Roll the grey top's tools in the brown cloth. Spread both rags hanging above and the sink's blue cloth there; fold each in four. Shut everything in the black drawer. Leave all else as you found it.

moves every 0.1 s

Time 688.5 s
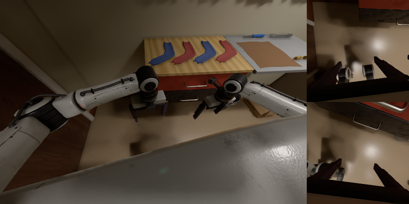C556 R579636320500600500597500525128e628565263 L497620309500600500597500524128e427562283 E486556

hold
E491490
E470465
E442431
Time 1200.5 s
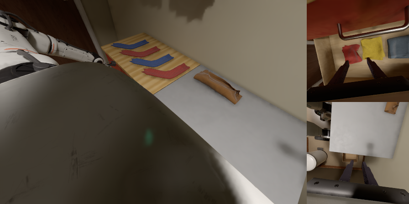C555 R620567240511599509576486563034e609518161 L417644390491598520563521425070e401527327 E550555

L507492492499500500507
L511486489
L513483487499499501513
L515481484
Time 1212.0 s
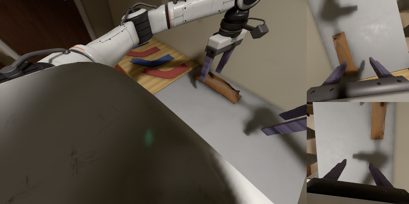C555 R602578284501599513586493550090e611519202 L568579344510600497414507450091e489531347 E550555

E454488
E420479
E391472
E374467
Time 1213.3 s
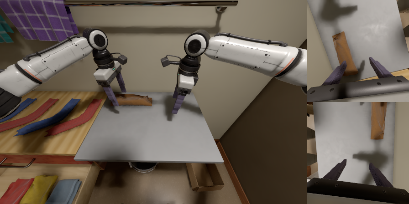C542 R527583340491599508518493598090e596524293 L459583352508600505482507402091e406536294 E500542

hold
B502500502
B510500514
B522501531
R498501501 L498502501 B533501546
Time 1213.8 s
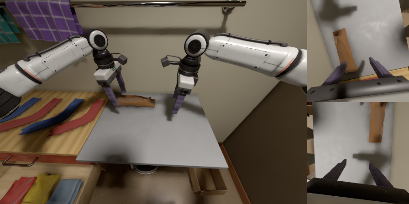C542 R527583340491599509518493598090e595524293 L459583352508600506482507402091e405536294 E500542

B536501550
B532501544
B521501529
B508501512
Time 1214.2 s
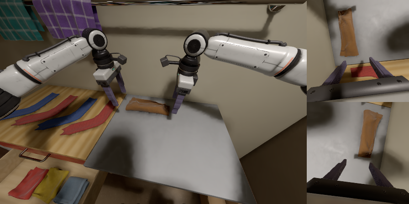C542 R526583339491599508518494598090e595524292 L459583352509599505482507402091e406536293 E500542

R502499499 L502498499
hold
hold
hold
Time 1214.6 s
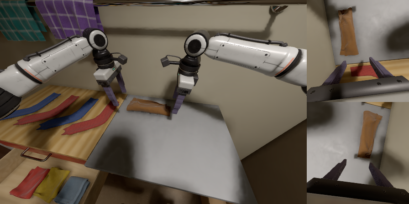C542 R527583340491599508518493598090e595524293 L459583352509599505482507402091e406536294 E500542

hold
R499502502 L502502502
R498505505499500499500 L504505504499500500500
R497508508498500499500 L506508507499500501500
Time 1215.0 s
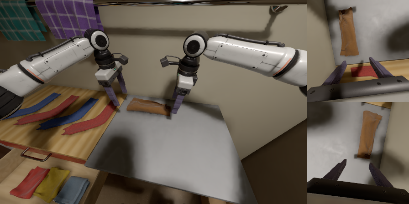C542 R526584341491599508518494598090e594524293 L460584353508600505482506402091e407536294 E500542

R496510509498500499500 L507509509499500501500
R496511511498501498500 L509510509499500501500
R495511512498501498497 L510512510498501501500
R495512512498500498500 L509513511498501501500
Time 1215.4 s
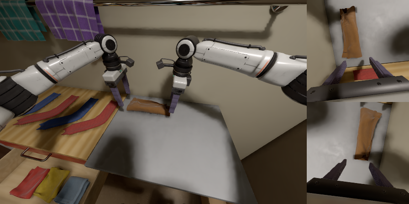C542 R524588345494600504519497598090e588526296 L464588357507600502482503402091e414537297 E500542

R496514511499500498500 L509513510499500502497
R496515509499501499500 L507514507
R496516507499500499497 L505516505499500501496
R497518504499500499500 L504518504499500501500
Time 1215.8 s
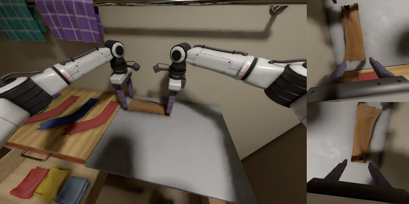C542 R523595349496600501519499598084e582530299 L467595360505600500481501402091e421539299 E500542

R498518503 L503518502500500501500
R499517501500500500500 L501517501500500501500
R499515500 L500515500
R500512500 L500513500
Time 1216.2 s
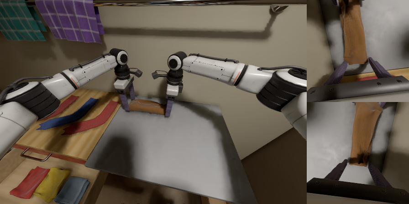C542 R522602350496600501519500598084e580534299 L468603361503600499481500402087e423542300 E500542

R500509500 L500509500
R500505500 L500505500
hold
hold
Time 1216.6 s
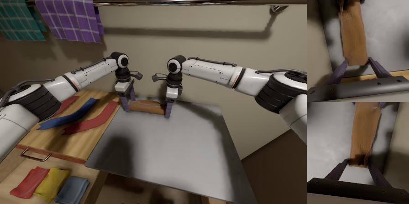C542 R522605350496600501519500598084e580535299 L468605361504600499482500402087e423544300 E500542

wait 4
L499499499
hold
L500500500
hold
hold
R500501500 L500501500
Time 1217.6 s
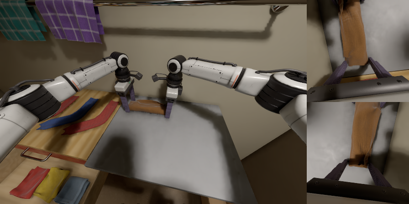C542 R522605350496600501519500598084e581535299 L468605361504600499482500402087e423544299 E500542

L500503500
R500502500 L500504500
R500501500500500500494 L500503500500500500494
hold
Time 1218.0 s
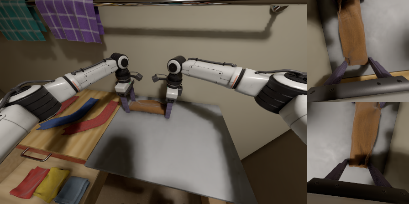C542 R522606350496600501519500598084e581535299 L468606361504600499481500402087e423544299 E500542

hold
L500501500500500500494
L500501500500500500497
L500502500
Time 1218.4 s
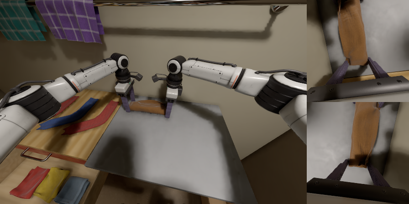C542 R522606350496600501519500598078e581535299 L468606361504600500481500402078e422544299 E500542

R499501501500500500494 L500502500500500500494
L501502499
R500501500500500500496 L501503499499500500497
R500501500
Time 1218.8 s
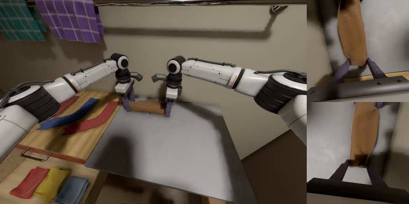C542 R522606350496600501519500598068e580535299 L468606361504600500481501402069e422544299 E500542

R500502500500500500494 L500503499499500500494
hold
R500501500 L500503499
R500501500
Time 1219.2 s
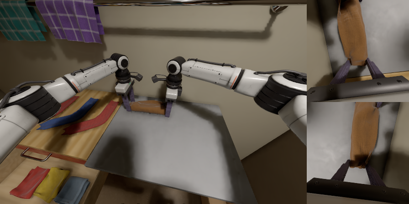C542 R522606350496600501519500598062e580536299 L468606361504600500482501402063e422544299 E500542

R500502500
hold
hold
R500502500
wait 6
L500504499
hold
L500503499
hold
R499502500500500500494 L500503499499500501494
hold
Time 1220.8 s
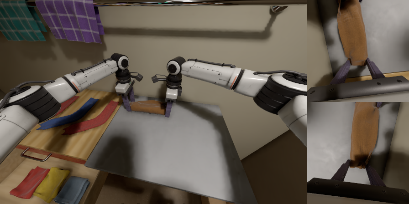C542 R522606350496600501519500598062e580536300 L468606361503600501482501402064e422544300 E500542

L501503499
R499502501500500500496
L500504499499500500497
hold
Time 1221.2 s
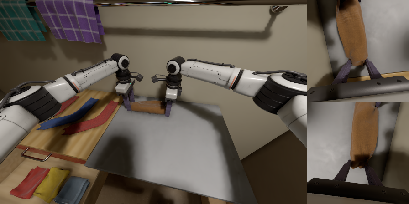C542 R522606350497600501519500598053e580536300 L468606361503600501481501402055e423544300 E500542

R500502500500500500494 L500503499499500500494
hold
L500504499498500500497
hold
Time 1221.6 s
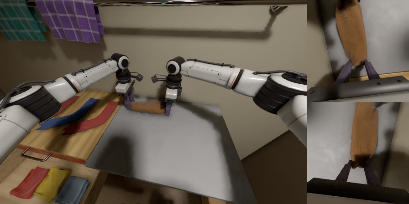C542 R522606350497600501519500598047e580536300 L468606361504600500482501402046e423544300 E500542

R500503501500500500494 L500503499499500500494
hold
R499503501500500500497 L501503499499500500497
hold
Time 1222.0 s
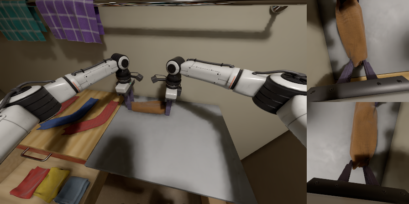C542 R521606350497600501519500598039e579536300 L468606361504600500481501402038e423545300 E500542

R499502500 L500504499
hold
L500503499
hold
L500503499499500500503
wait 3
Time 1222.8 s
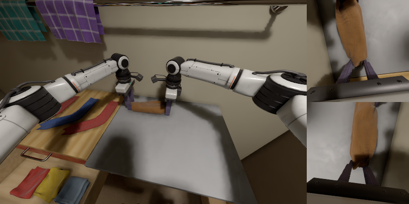C542 R521606350497600501519500598039e579536300 L468606361504600500481501402041e422545300 E500542

L500503500499500500497
hold
L500503500499500500496
hold
L500503499499500501503
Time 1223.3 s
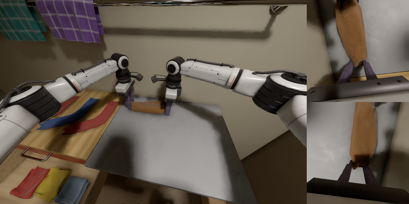C542 R521606350497600501519500598039e579536300 L468606361504600500481501402037e423544300 E500542

hold
hold
hold
hold
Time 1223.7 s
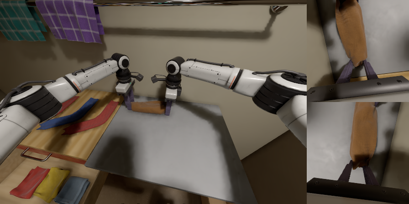C542 R521606350497600501519500598039e579536300 L468606361503600500481500402040e423544300 E500542

R499502500500500501490 L500503499500500500490
R499503499500500501490 L500503498500500500490
R498503498500500500490 L501503497499500500490
L501503496
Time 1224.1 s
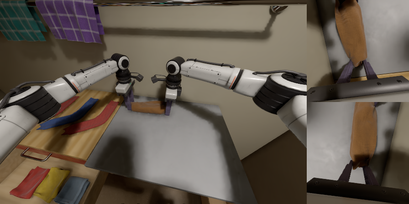C542 R521606350497600501519500598035e580536300 L468606360503600500481501402031e422545299 E500542

R497502497 L501503495499500500490
R498502498500500501490 L500503495499500500490
R498502498500500501490 L500503495499500500490
R498502497500500501490 L500503495499500500490
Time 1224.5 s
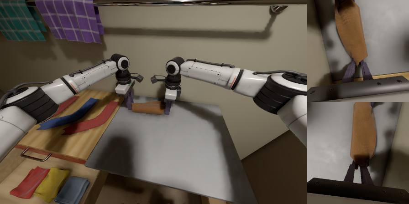C542 R521606349497600501519500598019e580536300 L468606358503600500482501402022e421545299 E500542

R498502498500500501491 L500503495499500500490
R498502497499500501491 L501503495499500500490
R498503499500500500495 L501504497499500500491
R498503499500500500495 L500504498499500500493
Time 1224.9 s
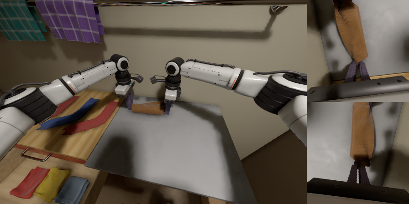C542 R521606348497600501519499598006e580536300 L469606357504600500482501402008e420545299 E500542

L500504498499500500494
hold
hold
R498502500
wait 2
R498500499 L501502499
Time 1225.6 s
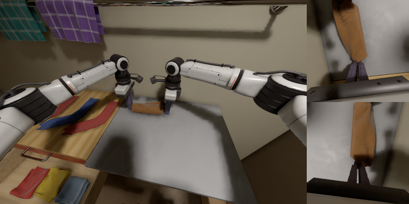C542 R521606348497600501519500598006e580536300 L468606357504600500482501402007e419545299 E500542

R498498499 L501501498
R498496499 L501499498
R498494499 L502497498499501500500
R498494500 L502496498
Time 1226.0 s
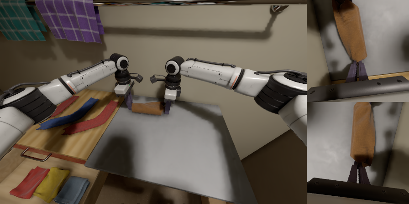C542 R520605348497600501519500598006e580535299 L468605357504600499481500402007e419545298 E500542

R499494500 L502496499
R499495499 L501495500
R499495499 L501495500499500501500
R500495499 L500495499499500501490
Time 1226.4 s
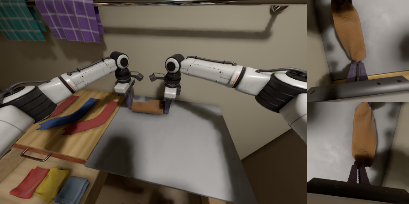C542 R519603347497600501519500598006e580534299 L469603356503600499481499402006e420544299 E500542

R500494499 L500494498500500500500
R499494498 L500493498
R499494498 L500494498
R499494498 L500494498
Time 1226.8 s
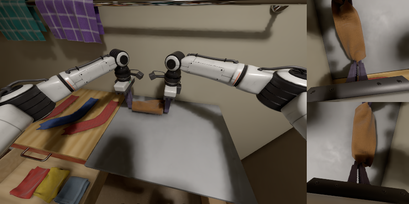C542 R519600346497600501518500598006e580533299 L469601355503600499481499402005e420543299 E500542

R499494498 L500494498
R499494498 L500494498
R499494499 L500495499
R499496499 L500496499
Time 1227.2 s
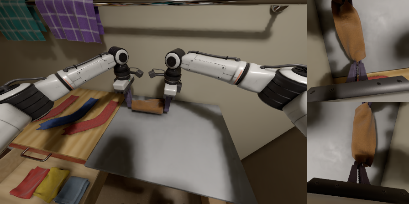C542 R519598346497600501519500598006e581532299 L469599355503600499481499402005e419542299 E500542

hold
R500500500500500501500
hold
hold
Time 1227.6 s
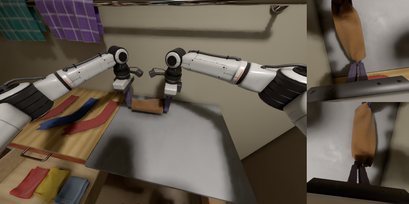C542 R519598346496600501519500598006e581532299 L469598355503600499481499402005e419542299 E500542

R500496497 L500497497
R499493493 L499493494
R499490490 L499489491
R499489488 L498488489
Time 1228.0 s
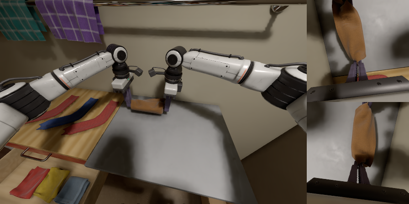C542 R518595343496600501519500598006e582531299 L469595352503600499481500402005e417541298 E500542

R500489485 L498488486500500500500
R499489483 L498489484
R500491482e506493498 L499491481500499499500
R500493482499499499500e506492497 L499493479
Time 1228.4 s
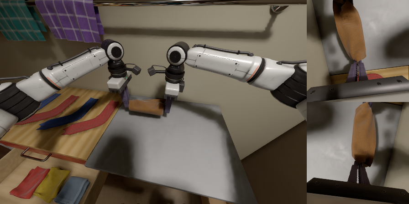C542 R518591337496600501519500598006e586528297 L468591346503600500481500402005e411541296 E500542

R500494481 L499494479499499500500e488497495
R500494481499499500500 L500494480e490492496
R500493481 L500494479499499500500e487489494
R500494481500499500500 L500494478500498500500
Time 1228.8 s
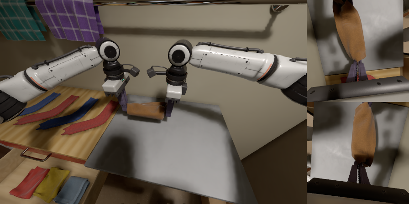C542 R518588327496600500517500599006e589526296 L468588336503600500483500401005e406538294 E500542

R500495481500498500500 L500495479
R501496481 L501496479499499500500
R501497482499498500500 L501497479499498500500
R502498482500498500500 L502498478499498500500
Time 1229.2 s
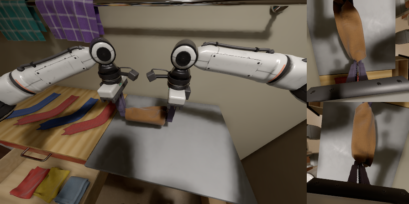C542 R519587319496600500514500599006e592526295 L468587327503600500486501401005e402538291 E500542

R502498482500498500500 L502499478499498500500
R502498482 L502498478
R503498482499498500500 L502498479499498500500e492491496
R503499482 L502499479e492487495
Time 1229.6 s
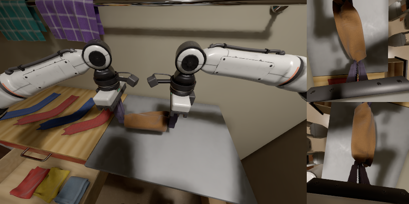C542 R520586311496600500512500599006e595525293 L469586317503600500489500401005e399536290 E500542

R502499483500498500500 L502498480500498500500e494491496
R502498485500498500500 L502498482
R502498488 L502499486499499499500
R501499491500499500500 L501500490499499499500
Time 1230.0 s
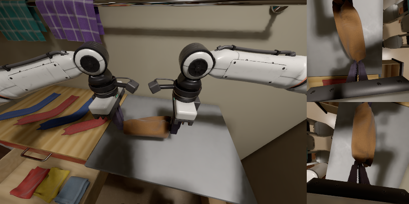C542 R521586305496600500510500600006e597525292 L470586310503600500490500400005e397534288 E500542

L500499495
L500499498
R500500500
hold
hold
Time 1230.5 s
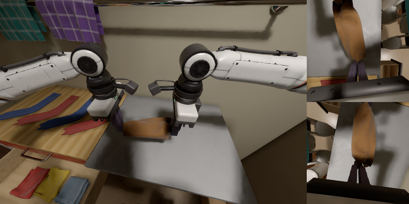C542 R521586303496600500509500600006e597525292 L470586308504600499491500400005e396535288 E500542

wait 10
B497500500
B487500500
B473500500
B463500500
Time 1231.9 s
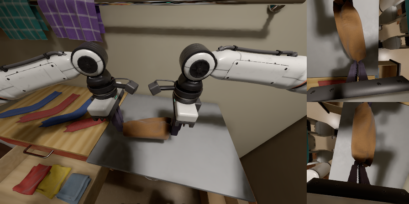C542 R521586303496600500509501600006e597525292 L470586308504600499491499400005e397534288 E500542

B463500500
B474500500
B490500500
hold
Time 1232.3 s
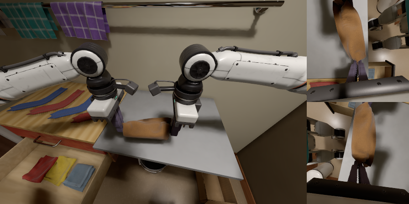C542 R521585304496600501509500600006e597525293 L470585308504600500491500400005e396535289 E500542

B502500501
B501500502
B500500503
B500500503
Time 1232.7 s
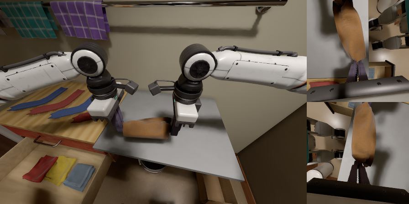C542 R521586303496600500509500600006e597525292 L470586308504600500491500400005e396535288 E500542

B500500503
B500500504
B499500505
B499500505
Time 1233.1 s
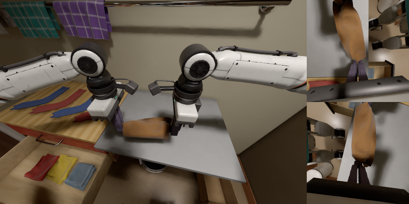C542 R521586303496600500509500600006e597525292 L470586308504600499491500400005e396535288 E500542

B500500505
B500500506
B500500507
B500500507
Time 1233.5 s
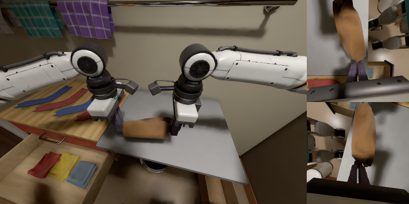C542 R521586303496600500509500600006e597525292 L470586308504600499491500400005e396535288 E500542

B500500507
B500500508
B500500508
B500500508
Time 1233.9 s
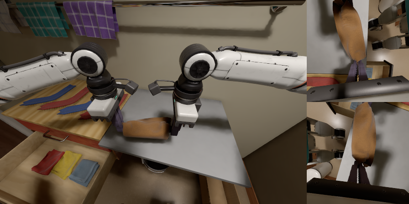C542 R521586303496600500509500600006e597525292 L470586308504600499491500400005e396535288 E500542

B500500508
B500500509
B500500509
B500500509
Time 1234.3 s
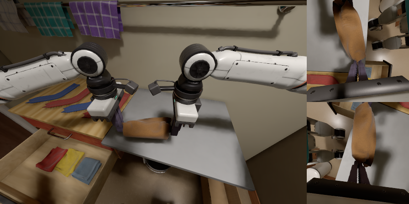C542 R521586303496600500509500600006e597525292 L470586308504600499491500400005e396535288 E500542

B500500509
B500500509
B500500508
B500500508
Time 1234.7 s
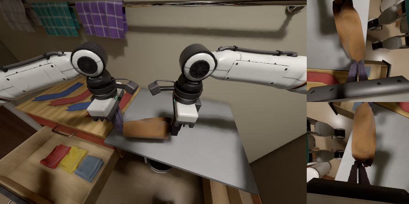C542 R521586303496600500509500600006e597525292 L470586308504600500491500400005e396535288 E500542

B500500508
B500500508
B500500508
B500500508
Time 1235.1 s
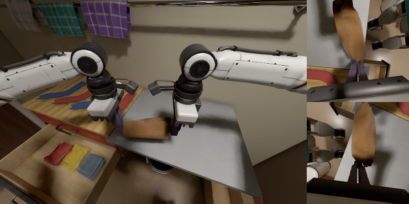C542 R521586303496600500509500600006e597525292 L470586308504600499491500400005e396535288 E500542

B500500507
B500500507
B500500507
B500500506
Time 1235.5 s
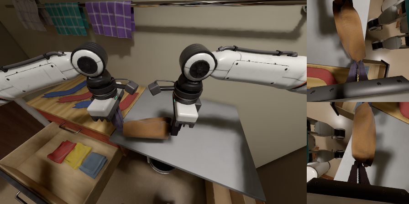C542 R521586303496600500509500600006e597525292 L470586308504600499491500400005e396535288 E500542

B500500505
B500500505
B500500504
B500500504
